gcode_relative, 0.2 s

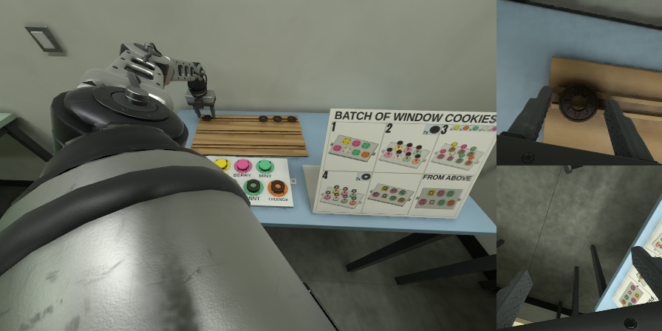R 305 -152 400, 0 0 -100, 0 100 0, 110. L 298 754 34, 12 15 -98, 78 -63 0, 58. Base. Head 57 50. Camera 82 65 500, 35 54 -77, 84 -54 0

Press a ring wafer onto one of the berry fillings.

T2 G91 G1 X-0.2 Y0.0 Z-2.6
